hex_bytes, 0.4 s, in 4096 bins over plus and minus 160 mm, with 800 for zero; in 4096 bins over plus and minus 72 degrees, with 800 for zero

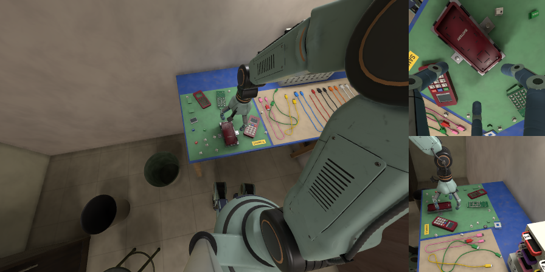R 146 561 342, -1 100 0, -44 0 90, 95, tips 0 -60 146, 46 27 147, -45 26 146. Base. Camera 619, 0 91 41, 100 0 0

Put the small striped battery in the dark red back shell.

5CA9BE8597F480967D94F80089280075179B7678B1798755800800800
